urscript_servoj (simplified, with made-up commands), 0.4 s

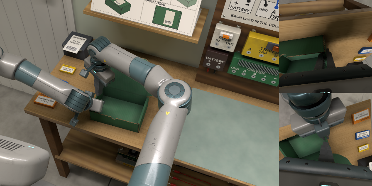R joints 98 5 -96 77 -81 81 -83, 644 92 868, 2 9 -100, 42 90 9, 0. L joints 92 28 -108 121 -133 81 -76, 630 103 790, 57 4 -82, -6 100 0, 8. Torso joints 577. Base. Camera -79 -297 1869, 61 18 -78, 34 -94 5
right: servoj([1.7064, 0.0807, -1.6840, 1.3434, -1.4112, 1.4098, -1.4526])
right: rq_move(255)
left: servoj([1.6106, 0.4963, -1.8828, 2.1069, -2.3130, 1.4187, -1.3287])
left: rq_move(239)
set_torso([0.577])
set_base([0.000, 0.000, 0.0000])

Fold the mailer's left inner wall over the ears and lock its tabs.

right: servoj([1.6556, 0.0444, -1.7208, 1.2906, -1.4193, 1.3699, -1.4497])
left: servoj([1.6049, 0.4982, -1.8851, 2.1046, -2.3204, 1.4128, -1.3280])
left: rq_move(246)
set_base([0.000, 0.000, 0.0005])
